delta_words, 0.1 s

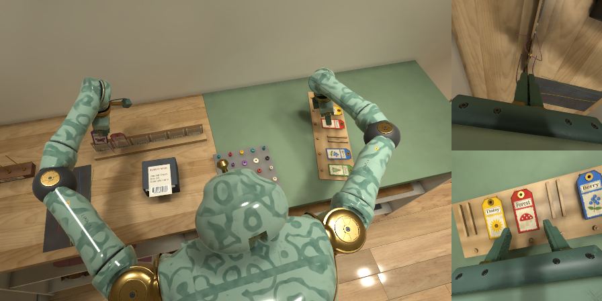R 435 894 694, 41 91 -2, -5 0 -100, 59. L -407 820 553, -22 98 0, 21 5 -98, 1. Base. Camera 964, 2 86 51, 100 -2 0

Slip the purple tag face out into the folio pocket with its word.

R right 0 L left 7 tipaway 1 cw 1 tipright 6 close 1
